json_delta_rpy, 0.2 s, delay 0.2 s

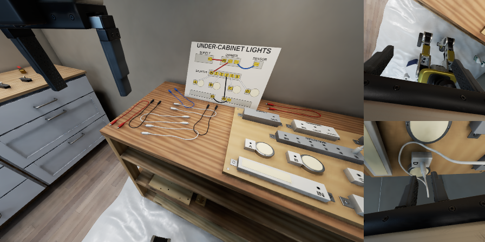R 333 -590 90, 5 -59 -80, 100 9 0, 26. L 285 188 314, 0 0 -100, 0 -100 0, 110. Base. Head 8 41. Camera 123 12 398, 75 11 -66, 15 -99 0

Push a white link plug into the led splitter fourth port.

{"right": {"position": {"x": 25.1, "y": 31.7, "z": 10.5}, "rotation": {"roll": 5.7, "pitch": 0.3, "yaw": -0.3}}}
